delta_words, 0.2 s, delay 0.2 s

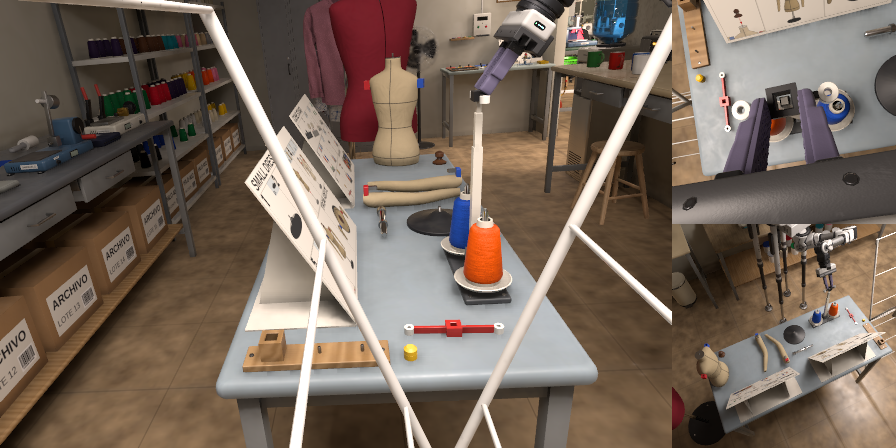R 242 110 826, -58 82 1, 3 0 100, 23. Base. Camera 467, -3 38 92, 100 8 0

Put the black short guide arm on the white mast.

R down 31 tipaway 0 close 23 B500500500
